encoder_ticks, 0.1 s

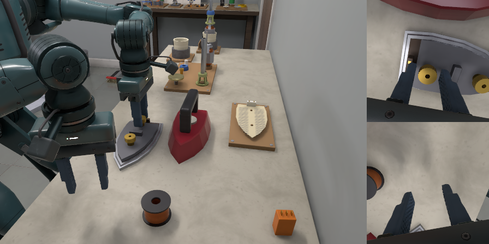R joints 66 54 -59 108 -100 105 116, 441 -267 75, 0 0 -100, -93 -37 0, 42. L joints 80 15 -83 93 -100 95 77, 441 5 46, 2 0 -100, 0 -100 0, 34. Torso joints 265. Base. Camera 663 -575 401, -16 84 -51, 98 19 0
2797,2666,1382,3271,910,3238,3373,42,2958,2221,1108,3107,906,3129,2919,34,265,0,0,2048

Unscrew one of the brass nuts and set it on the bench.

2797,2666,1382,3272,910,3238,3373,42,2971,2223,1094,3104,922,3117,2600,34,265,0,0,2048
